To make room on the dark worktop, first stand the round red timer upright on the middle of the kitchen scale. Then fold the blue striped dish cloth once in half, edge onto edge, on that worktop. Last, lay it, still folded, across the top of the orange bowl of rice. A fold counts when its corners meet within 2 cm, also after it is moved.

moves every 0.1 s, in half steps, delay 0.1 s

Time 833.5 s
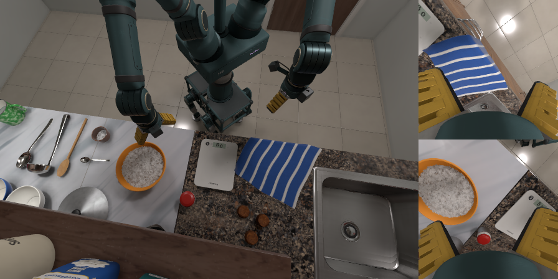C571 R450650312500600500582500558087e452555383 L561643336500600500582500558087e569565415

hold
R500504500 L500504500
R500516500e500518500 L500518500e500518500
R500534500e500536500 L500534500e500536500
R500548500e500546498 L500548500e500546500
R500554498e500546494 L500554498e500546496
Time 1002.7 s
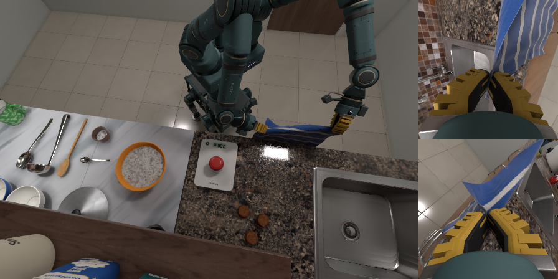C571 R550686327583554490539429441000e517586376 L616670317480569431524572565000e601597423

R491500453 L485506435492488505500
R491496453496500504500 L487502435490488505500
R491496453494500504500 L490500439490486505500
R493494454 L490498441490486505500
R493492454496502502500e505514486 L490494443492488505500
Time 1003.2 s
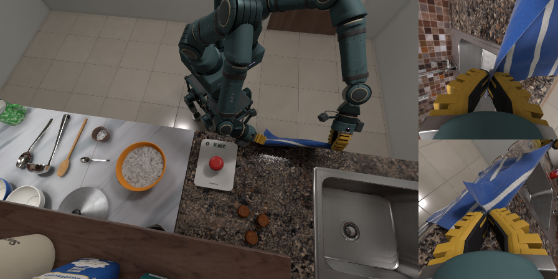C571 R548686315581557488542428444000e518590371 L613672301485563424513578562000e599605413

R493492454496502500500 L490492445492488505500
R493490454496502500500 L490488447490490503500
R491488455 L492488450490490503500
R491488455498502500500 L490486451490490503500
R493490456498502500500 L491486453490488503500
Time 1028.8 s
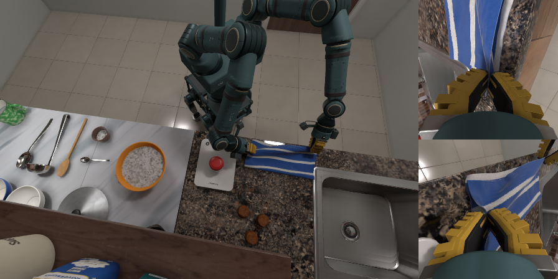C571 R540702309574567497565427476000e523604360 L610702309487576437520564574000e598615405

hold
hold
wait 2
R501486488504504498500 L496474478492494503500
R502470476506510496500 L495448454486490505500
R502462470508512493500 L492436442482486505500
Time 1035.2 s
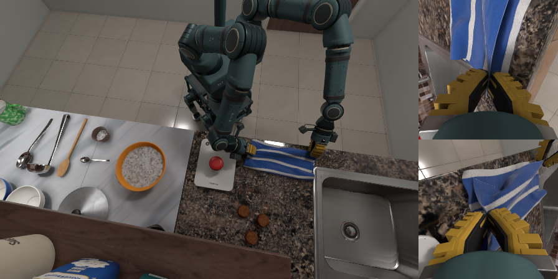C571 R539702308574567496564428473000e523604360 L609703304486572432518570570000e602618405

hold
hold
hold
hold
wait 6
R500498498510508497500 L500500500498500500500
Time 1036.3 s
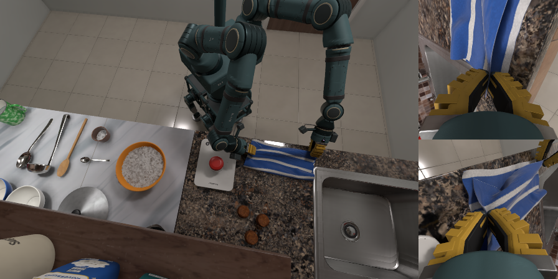C571 R539702308574567496564428473000e523604360 L609703304486572432518570570000e602618405

R500494498518516493500 L500498500496500500500
R500490498521520490500 L502496500496500500500
R500490498523520490500 L500496498496500500500
R498490498524520492500 L500496498496500502500
R498492498522520492500 L500498500494500502500
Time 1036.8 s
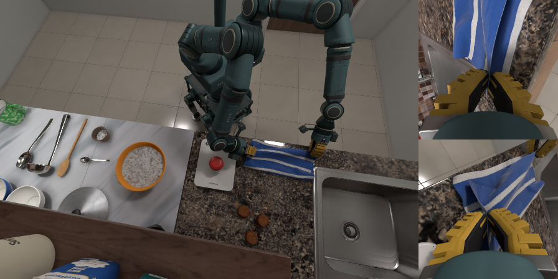C571 R539700307578563495554430453000e520603359 L609702304486570429518572567000e605619407

R500492498521520490500 L500496500
R500492498520518493500 L500496500496500500500
R498500498504502500500e504502502 L500500498500500500500
R500508502484486507500e514508503 L500506502504500500500
R502512502475478510500e518508505 L500506500506500500500
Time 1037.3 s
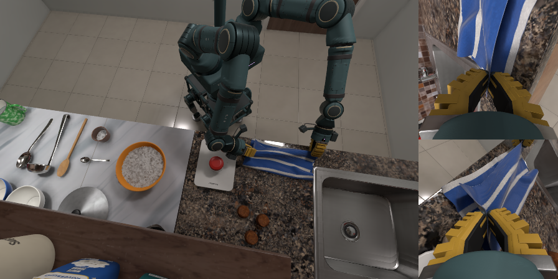C571 R539699307580560495546434440000e519603358 L609702304486568428517573566000e606620408

R502512502473476512500 L500504500506500498500
R500514504473476512500 L500504502506500498500
R500512504475478510500 L500504502506500500500
R500508502484486507500 L500502500504500500500
hold
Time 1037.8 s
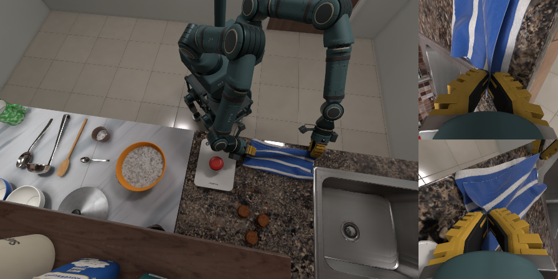C571 R539702308575566495562428467000e523604360 L609703304486572432518570570000e602619405

hold
hold
hold
hold
hold
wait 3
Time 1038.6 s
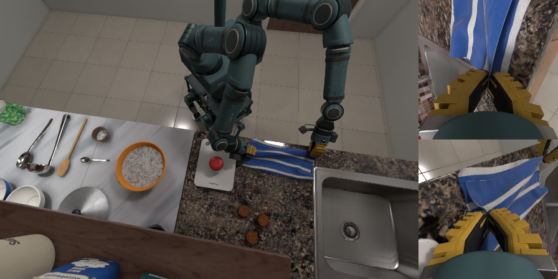C571 R539702308574567496562429468000e523604360 L609703304486572432518569570000e602619405

hold
hold
hold
hold
hold
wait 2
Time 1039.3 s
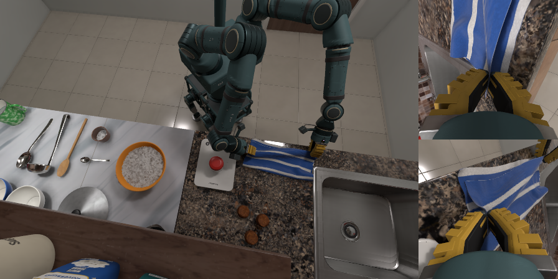C571 R539702308574567496562429468000e523604360 L609703304486572432518570570000e602619405

hold
hold
hold
hold
hold
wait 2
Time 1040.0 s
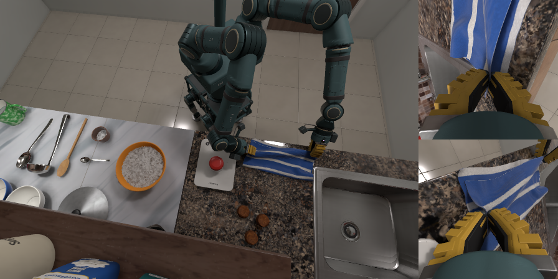C571 R539702308574567496562429468000e523604360 L609703304486572432518570570000e602619405

hold
hold
hold
hold
hold
hold
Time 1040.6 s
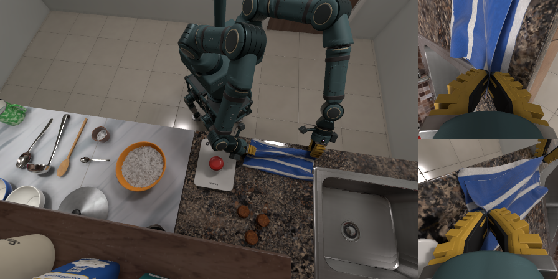C571 R539702308574567496562429468000e523604360 L609703304486572432518570570000e602619405

hold
hold
hold
hold
hold
hold
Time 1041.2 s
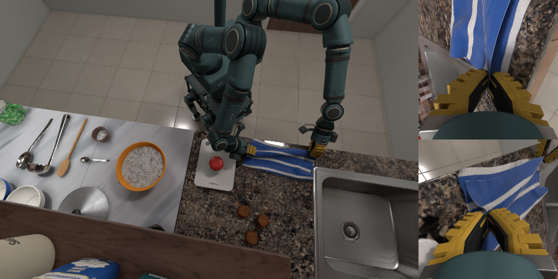C571 R539702308574567496562429468000e523604360 L609703304486572432518570570000e602619405

hold
hold
R504494498500500500515 L500496496500500500515
R508488495500500500520 L497490492500500500520
R510486495498498504500 L497490490504500500500
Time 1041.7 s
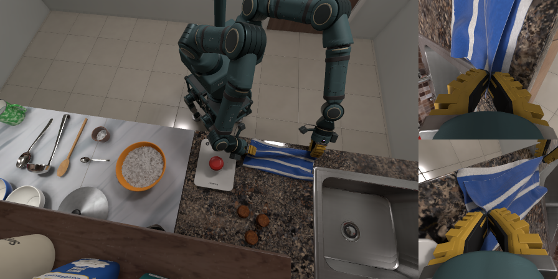C571 R540701307574567496562429468000e523604360 L609702304486572432518570570000e601618405

R510490497495496508523 L497490490508500497523
R510492497495494510500 L497492490510500497500
R506494498495494510500 L497494492510500497500
R502496500497494510500 L500496496510500497500
R500498502497494510500 L500498500510500499500
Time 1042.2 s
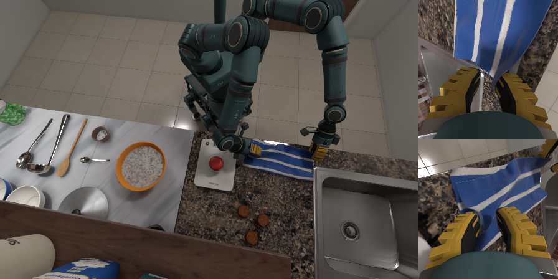C571 R542699307569572496569433474024e525602363 L608700301488577437519564574025e594617401

R494498502495494512500 L501500508512500499500
R488498501493492517500 L503502514516500497500
R482500503493492517500e515500515 L503498518516500495500
R478500502495492514500e513500513 L503498520514500497500
R478498504497494510500e507498508 L506498522510500497500
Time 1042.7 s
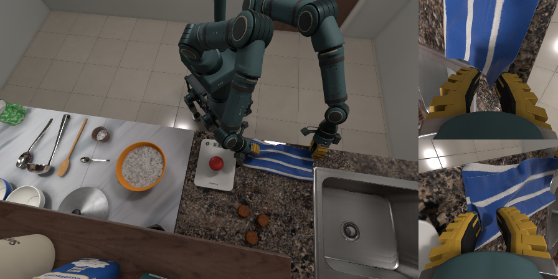C571 R539699307560580496578441481024e528601367 L609700304489584447520554582025e588616398

R478494502499496508500 L506494522508500497500
R482484501498498504500 L503482518e488480507
R486472501 L501472514e489478509
R494458500 L500458506
R498454500 L500454504
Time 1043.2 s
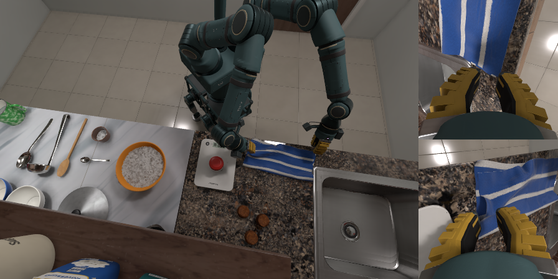C571 R534694308556583496582444484024e528599369 L610695309491586451521550584025e585612400

R500468500 L502468500
hold
hold
hold
R509504491498514498493 L498500496500498502493
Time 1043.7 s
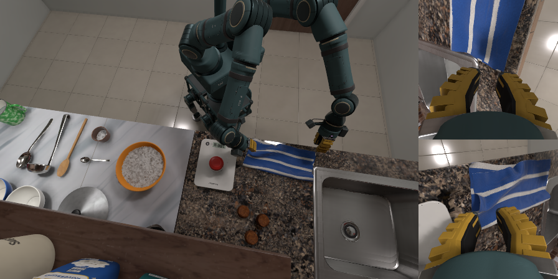C571 R534689308556583496582444484024e526595372 L610690309490587451521550584025e584608401

R521508482496528496487 L495502490498496502487
R526512478494536494500 L495504484498496502500
R524512476491536493483 L495502484498496502486
R524512476491536493500e521508511 L495502486498496502500
R525510478494536494485e527510514 L495502486498496500492
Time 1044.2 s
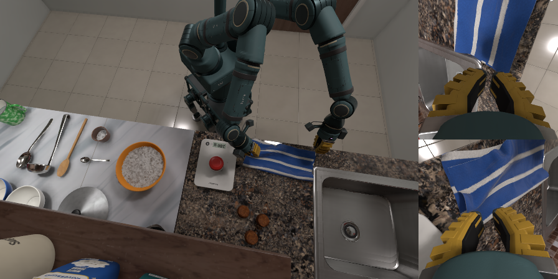C571 R540692302556579476571439465007e530596374 L609691306491586449517552584008e583610399

R525514480494536494500 L497506484498496500500
R521518482494536494500 L495508480498496502500
R515528487494534494500 L490514477
R514534495494530494500 L488520471498498500500
R508536505494524496500e537528513 L488526471
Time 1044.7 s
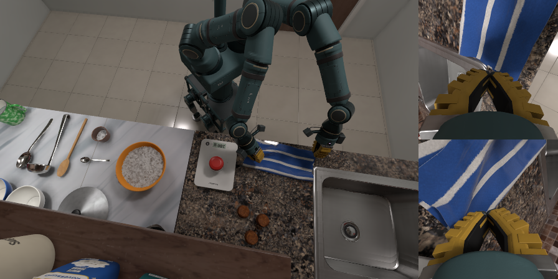C571 R545697298550575457556434450000e535599377 L607693301491585448514553584000e582614397

R505530514496518498500e535526518 L490524475
R506518522e525514518 L493520484
R506508528 L495516490
R504500530 L498514494
R504502532500500500500 L498514494
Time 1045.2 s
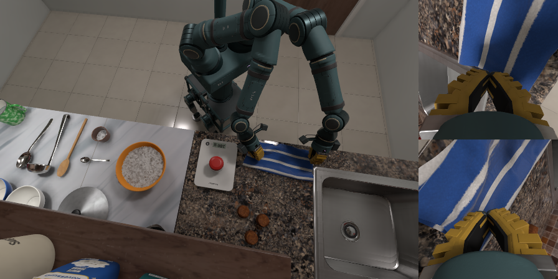C571 R546702303546573450550432446000e542603381 L605698296492585448514553584000e580621393

R506502532 L498514494
R506502532 L496516494
R506502532e512498525 L496516494
R506502528e512500523 L496512496
R503502518 L498508498
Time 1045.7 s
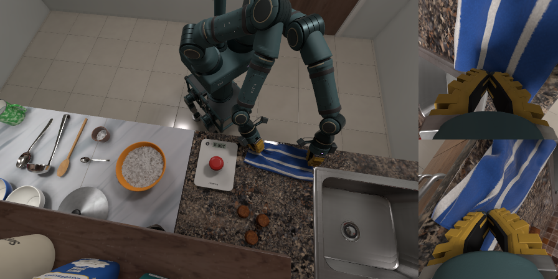C571 R548702311546573450550432446000e544602386 L604702294492585448514553584000e580624391

hold
L500500498
hold
R500498498
R499488488502500502500
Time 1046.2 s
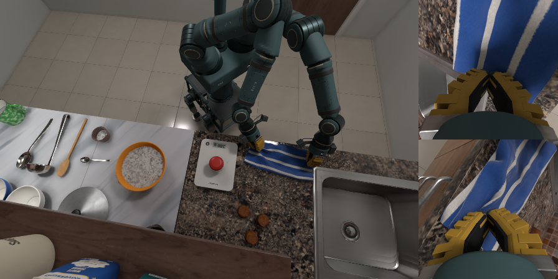C571 R548702313546573450550432446000e545602388 L604703294492585448514553584000e580625391

R496478474504500504500 L500500498
R495480464504500504500
R495492460e484500475 L500502498
R497506462e498514474 L500502496
R498514470 L500504496
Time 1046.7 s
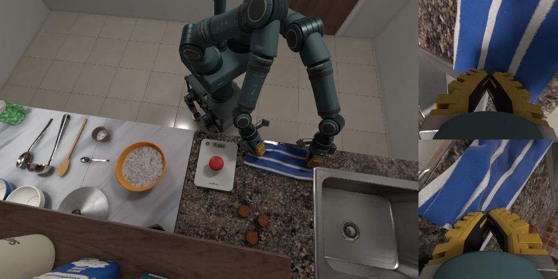C571 R547699305544576452551434444000e540599384 L604703294492585448514553584000e580625391

R499520482
R500522494 L500504500
R502514498 L500502500
hold
hold
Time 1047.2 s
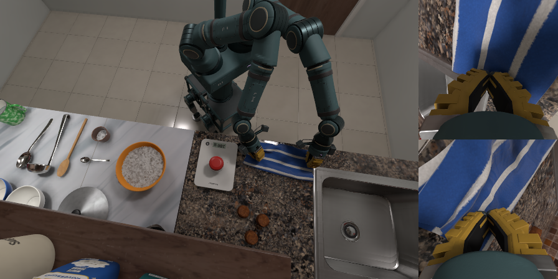C571 R547704302544576452551434444000e541603379 L604704293492585448514553584000e580626390

hold
hold
R500502500 L500502498
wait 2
R502502500
R502502506 L500502506
R505504514 L503504512
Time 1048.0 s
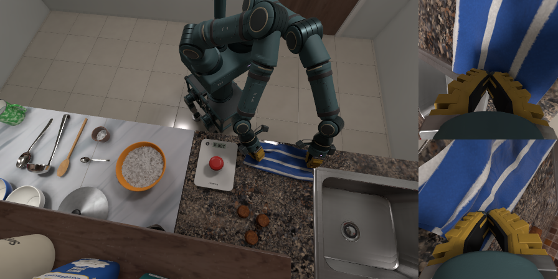C571 R547704302544575452551434444000e541604379 L604704293492585448514553584000e580627390

R506504522 L503504518
R508506526 L504508522
R508508527 L504510524
R510510529 L504512524
R510512529 L504514524
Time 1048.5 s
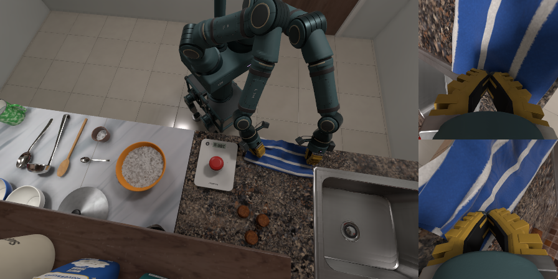C571 R549704307544575451551434445000e543603383 L604704298492584447514554583000e581622392

R510514531 L506516526
R510514531 L506518528
R510516529 L506520526
R508518526 L504522522
R508518522 L503522518
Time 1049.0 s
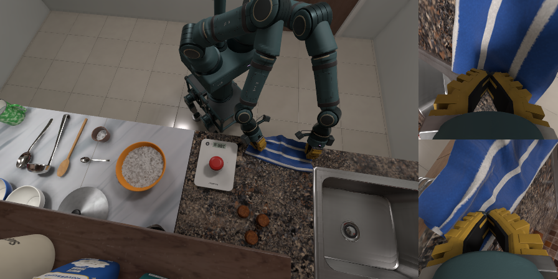C571 R551704314545575451551434445000e545601388 L605704304492584447514554583000e584617396

L503522514
R505518508
hold
hold
hold
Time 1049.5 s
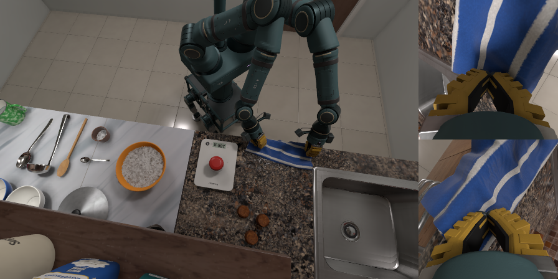C571 R551704316545575451551434445000e545601390 L605704306492584447515554583000e585616397

hold
hold
hold
hold
hold
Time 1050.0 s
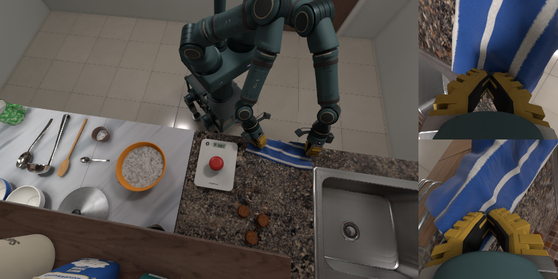C571 R551704316545575451551434445000e545601390 L605704306492584447515554583000e585616397

R502516502 L502520504
R500514504 L502518504
R500514502 L502516506
R498512496 L502516506
R495512488 L503514508
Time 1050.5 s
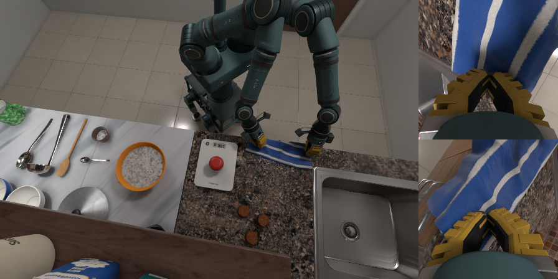C571 R551704317545575451551434445000e544601389 L606704306492584447515554583000e585615397

R493510480 L503514508
R490508475 L503514508
R492504473 L503514508
R492502473 L503514508
R492502476 L503514508
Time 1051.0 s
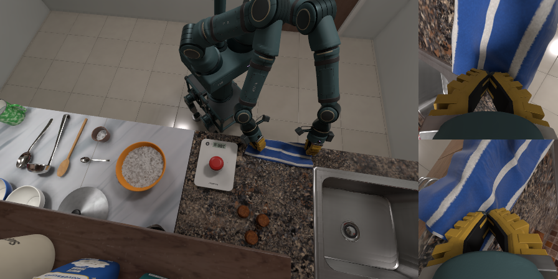C571 R550704313545576452551434444000e542600386 L606704308492584447514554583000e586614398

R495500482 L503514508
R497500488
hold
hold
hold
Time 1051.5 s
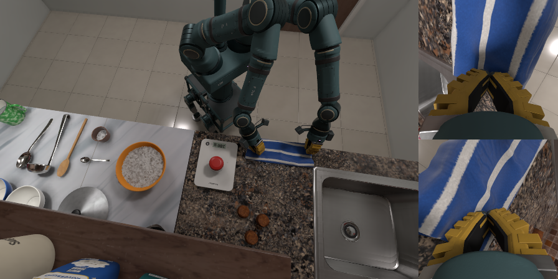C571 R548704309544576452551434444000e541600383 L606704309492584447514554583000e586614399

hold
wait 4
R502502498 L502512502
R502504498
R502504494 L502512498
R501504490 L499510492
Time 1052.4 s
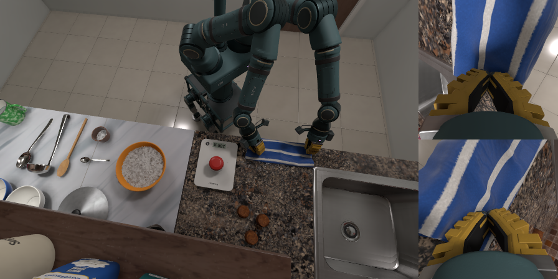C571 R549704309544575452551434445000e541601383 L606704309492584447514554583000e586614399

R501504488 L499508486
R499504490 L499508484
L499506490
hold
hold
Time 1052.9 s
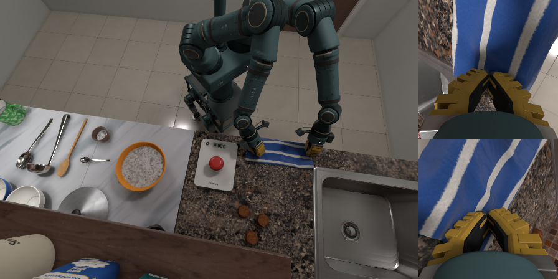C571 R548704307544575452551434444000e540601381 L606704307492585448514553584000e585615397

R500504498
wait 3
Re489496493
Re469482480
Re454476469
Re448474468
Re448478468
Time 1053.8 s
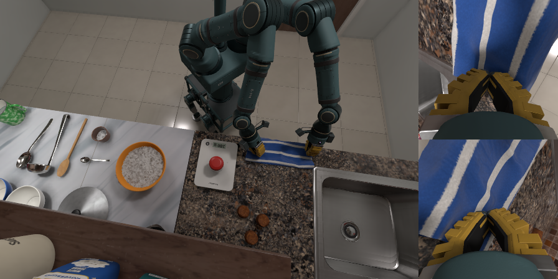C571 R548704307544575452551434444000e535598378 L606704306492585448514553584000e585615397

Re460486477
hold
hold
hold
R500482506496506498500 L500486502492502503500
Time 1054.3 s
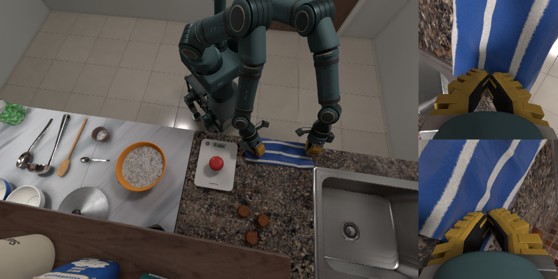C571 R548704307544575452551434444000e526594373 L606704306492585448514553584000e585615397

R501466516490510495510 L503468510482502505510
R504466534481516491508 L510468521473504508508
R501482546477520492514 L512482529467504510514
R499494548475520492500 L514494529467504510500
R497498548475520490508e580536580 L514498529469504508509
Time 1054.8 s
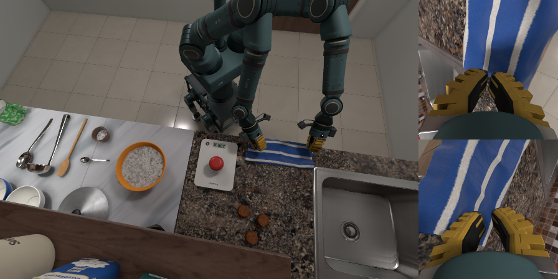C571 R549698313542567439542426447012e534593385 L607699310486574434513567573012e600612408

R495500548477520490500e576544581 L510500531469506508500
R497500546477520492500e568546579 L512500529469506508500
R499504542477520492500e560550576 L514500525467504510500
R497506540477520490500 L510504523465504511500
R496510534479518489505 L510510521465504511504
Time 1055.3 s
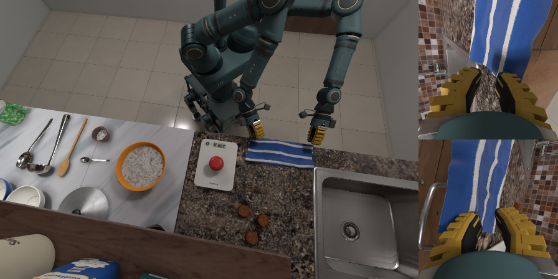C571 R548698326534547419525412459021e554606409 L610699318478549415509587548022e635641436

R498512528479518491500 L507514518463504511500
R498516522481518493500 L505520516463504511500
R497516518481516493500 L505522514463506511500
R497516516481516491500e530562548 L503524512465506511500
R497518516483516491500e523562544 L501526512465506511500
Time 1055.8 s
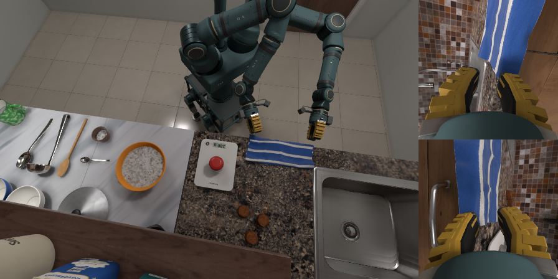C571 R547701333524532408514405471028e562618420 L613702323473521406503598521028e640673450

R497518516483516493503e519558543 L501526512463504511503e460622525
R497520514483514493500 L501526512463504511500e455608515
R497520514483514493500 L503524510465504511504e452594507
R499518514483514493500 L503526512465504509500e450584502
R499514512486512495500 L501522510471504508500
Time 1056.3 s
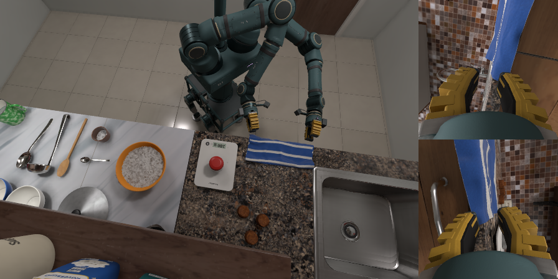C571 R546706337512514402503401486033e567635432 L614709326468485406494599486033e627707456

R498508506492508497500 L500512506484502505500
hold
hold
hold
hold
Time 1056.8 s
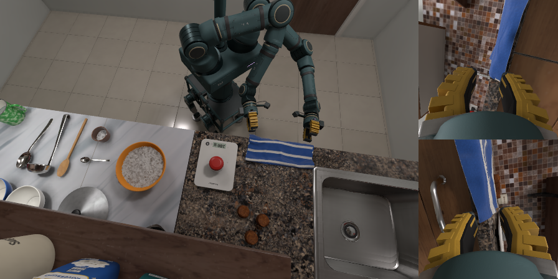C571 R546708338507509401500400491033e568638434 L614711327468474409491597476033e625711455

L498490494514500495467
L495478490527500490500
L493470490535498487500
L493474490535498487500
L493474490535500487500
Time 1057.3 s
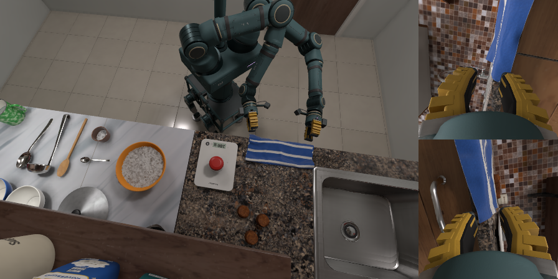C571 R546708338507509401501400491033e568638434 L613706325468497405498600497016e634695455

L493474488535500487500
L491474489535498487500
L491476485535498487500
L490482475535498487500
L487490463533500490500
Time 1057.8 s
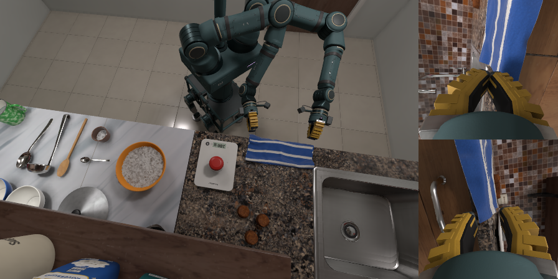C571 R546708338507509401501400491033e568638434 L610700321470530409509595529000e640660445

L486496451531500490500
L487498453527498490500
L492498471
hold
L502502502502500500500e500500500
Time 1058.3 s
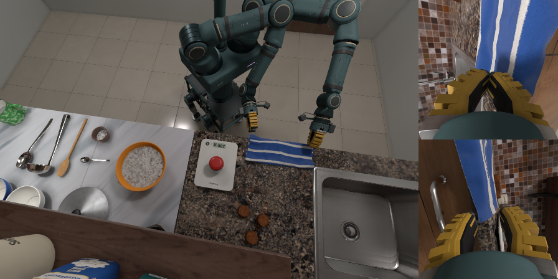C571 R546708338507509401500400491033e568638434 L608700312473547416514588545000e631638428

R500500500 Le502504502
hold
L500502500
hold
Le504510504
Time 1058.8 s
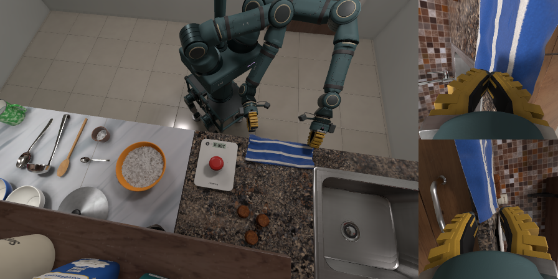C571 R546708338507509401501400491033e568638434 L608700312473548416514588546000e631639429

hold
hold
hold
Le504510502
hold
